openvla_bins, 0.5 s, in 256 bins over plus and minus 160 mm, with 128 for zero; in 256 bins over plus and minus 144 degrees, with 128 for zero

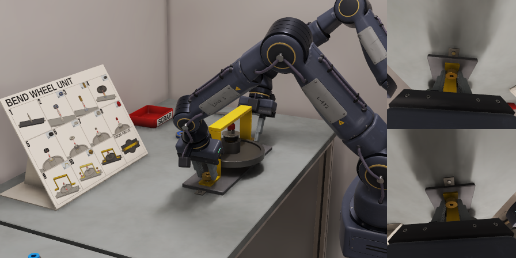R 177 25 1835, -20 97 -10, 89 14 -44, 29. L 36 117 1574, 21 69 69, -89 -15 42, 29. Base. Camera 1527, -1 -94 -33

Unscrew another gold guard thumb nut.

125 128 128 128 79 111 46 131 129 128 127 79 111 46 128 128 128
